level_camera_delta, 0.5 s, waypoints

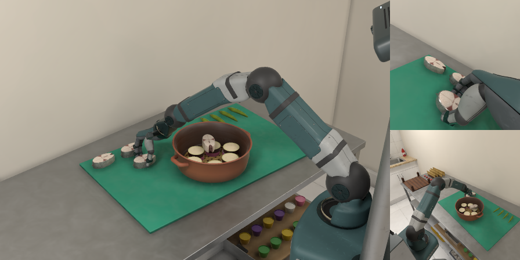R -180 1050 1544, -20 97 -15, -61 0 79, 38, tips 15 13 125, 21 66 126, 4 67 126. Base. Camera 1080, 0 52 86, 100 0 0

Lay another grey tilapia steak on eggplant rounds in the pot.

R521427496500501500485t500508499i500495499m500497499 B500500500
